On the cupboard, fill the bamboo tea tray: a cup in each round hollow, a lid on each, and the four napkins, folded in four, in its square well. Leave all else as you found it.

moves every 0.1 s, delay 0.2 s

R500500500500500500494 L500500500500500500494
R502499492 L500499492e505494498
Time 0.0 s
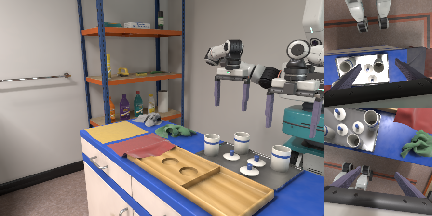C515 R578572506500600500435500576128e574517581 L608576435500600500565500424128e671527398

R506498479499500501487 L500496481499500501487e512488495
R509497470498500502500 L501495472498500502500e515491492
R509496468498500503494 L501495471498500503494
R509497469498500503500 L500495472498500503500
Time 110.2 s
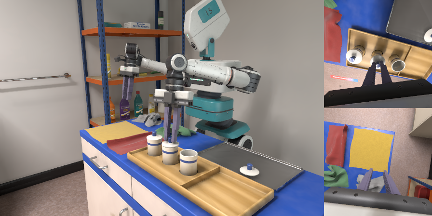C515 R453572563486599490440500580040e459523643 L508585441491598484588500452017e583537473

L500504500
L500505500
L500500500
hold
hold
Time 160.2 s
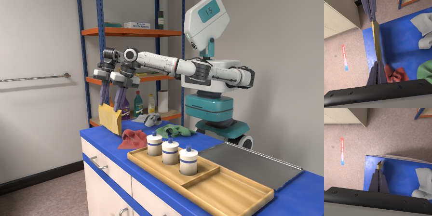C515 R423577551480597486579524556002e460525631 L448576515469595505579523556002e542530506

hold
hold
hold
R495498500498500502500 L496498499498500503500
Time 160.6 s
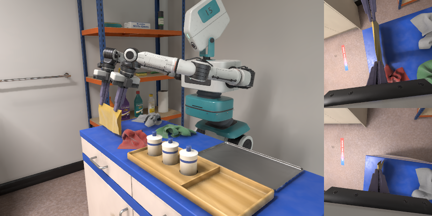C515 R423577551480597486579524556002e460525631 L448576515469595505579523556002e542530506

R491496499497500505500 L491497499496499506500
R491496500496500506500 L492497499495499506500
R494498500496500506500 L495498499496500506500
R498502501497500504500 L498501500497500505500
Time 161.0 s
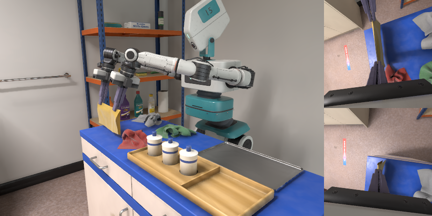C515 R421576551477596484578528556002e459525632 L446575515465593502578528556002e543530505

R501504502497500503500 L502505502498500504500
R503508503498500503500 L504508503498500503500
R505510504498500503500 L505510504498500503500
R506511505498500503500 L506512504498500503500
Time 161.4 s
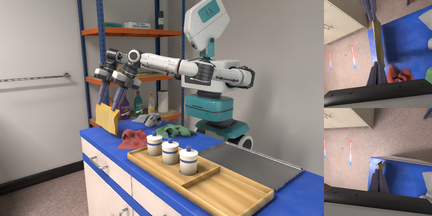C515 R419576552471594480576535554002e459526638 L445575515458591498576536555002e546531501

R507511505498500503500 L507511505498500503500
R507511505498500503500 L507510504498500502500
R506511504498500503500 L507510504498500502500
R507510505498500502500 L507511505498500502500
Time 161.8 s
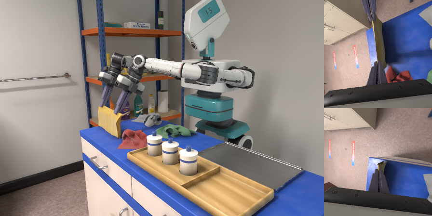C515 R422581554466591476574542553002e458528643 L448580517453588495573542553002e549533496

R507510505498500502500 L507511505498500503500
R507510506498500503500 L507510506498500503500
R508511506498500503500 L508511506498501502500
R508511506498500503500 L508511505498500502500
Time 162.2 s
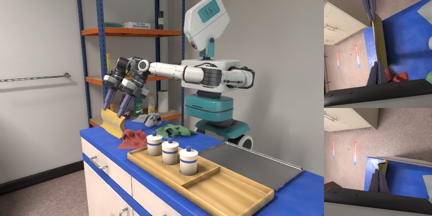C515 R425586556462589473572546551002e458531648 L451585519450586492571547552002e552535492

R508511506498500502500 L508510506498500503500
R508510506498500502500e501503509 L508510506498500503500
R508510506498500503500e501502510 L508510506498500503500
R508509506498500503500e501504509 L508510506498500502500
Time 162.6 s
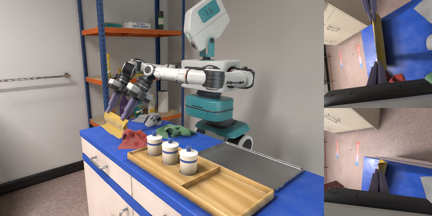C515 R429590558458586471570551550002e458533653 L454590521446584489570551550002e555537490

R508509506498500503500e501505509 L508510506498500502500
R508510506498500502500e501505508 L508510505498500502500
R507509505498500502500e501505507 L508509505498500503500
R507509505499500503500e501503505 L508509505498500503500
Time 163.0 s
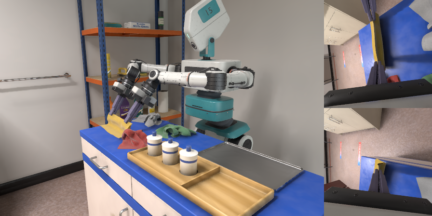C515 R432594560455584468568555548002e458535657 L457594524443581487568555549002e556539488

R507509506499500503500 L507509505498500502500
R508508506498500502500 L507507505498500502500
R508508506498500502500 L508508506498500502500
R508508506498500503500 L508509505498500502500
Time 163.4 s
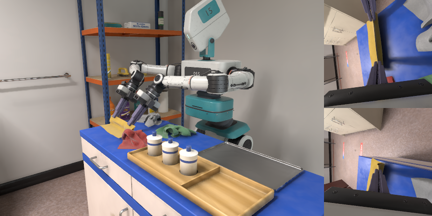C515 R435599563451581466565559547002e459536660 L461598526440578485565560547002e558541487

R508508506 L508508505498500503500
R507508505499500502500 L508507505498500503500
R507507505498500503500 L508508505498500502500
R507507506498500503500 L507508506498500502500
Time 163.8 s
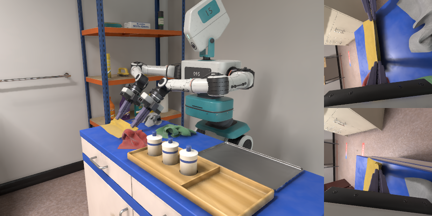C515 R439602566449578464563563545002e459539663 L464601529437575482563563545002e558544486

R507507506498500502500 L507506506498500502500
R505504503499500501500 L505504503
hold
R500500500
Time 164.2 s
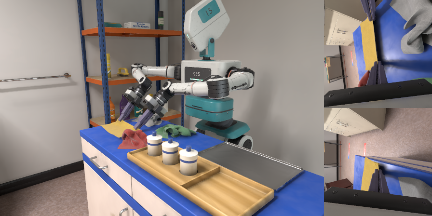C515 R442605568446575461561566543002e460542666 L468605531434572480561567543002e558546486

hold
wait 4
R498500499500500500510 L498499499500500501510
R497499498500500500514 L497499498500500501514
R498498498 L498498498
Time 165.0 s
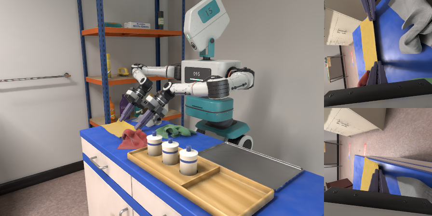C515 R443605568446575461561567543002e460542666 L468605531434572480561567543002e558546486

R499496499500500500516 L499496499500500500516
R502494501 L502494501
R505491504 L506492502
R508487506 L510487503
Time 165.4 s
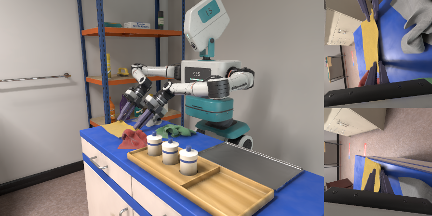C515 R442605568446575461561566543018e460541665 L467604531433572480560567543018e559546486

R510485507 L512485503
R506490505 L509491502
R502497502500500500503 L503497501500500499503
hold
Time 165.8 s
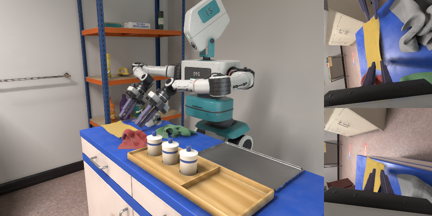C515 R444600569446575461561567543018e461540668 L470600532433572480560567543018e560543484

L500500500500500500500
hold
L500501500
hold
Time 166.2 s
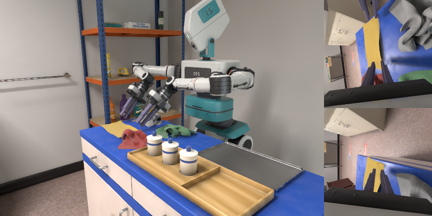C515 R445598570446575461561567543020e461539668 L472598532434572480560567543021e560543484

hold
hold
R499495506502496499500 L501494502497504495506
R497490512504492497503 L502488504495508491512
R496488514505490495500 L503486506494510489500
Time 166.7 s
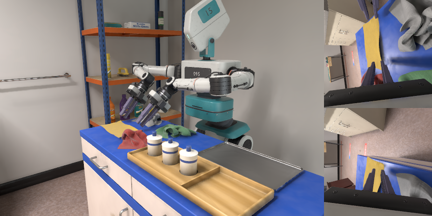C515 R445598571446575461560566544021e461539668 L472598532434573481561567542021e560543484

R496489513505490495504 L503488507494511489519
R496489512505490496500 L501489507494511489500
R496489511505490496500 L501489506494510488526
R495490510505491496500 L500490507494510488500
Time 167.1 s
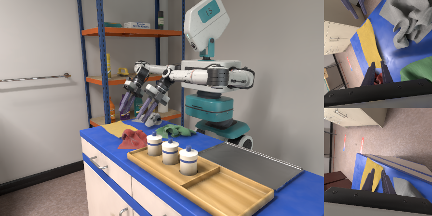C515 R444593577457581460557559557025e465538678 L473592535444581483577559526021e558535487

R495491510505491496503 L499492507494510489522
R495491509505490496500 L499493506494510489500
R495492509505490496500 L499494506494510489507
R495493508505490496500 L497496506494510489500
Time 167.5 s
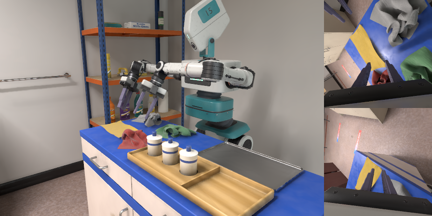C515 R442589581468586460551551569028e468537682 L473588538456588483589546508053e553529492

R494493507505491495504 L497498505495511490505
R494494506503495493500 L496499505496513492500
R494494505501499491500e499496498 L495500505496514494505
R494495505499501490500e499496497 L494501506497515495500
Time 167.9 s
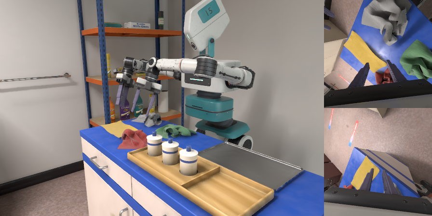C515 R439586584480591463544542579032e468536683 L472587540468593482595531489065e548526499

R493495504499502489500e498497496 L494501506497516495505
R492495503500502489500 L493501507497516495500
R492495503500501490504 L493502508497516495505
R492496502499501490500 L492503508498516495500
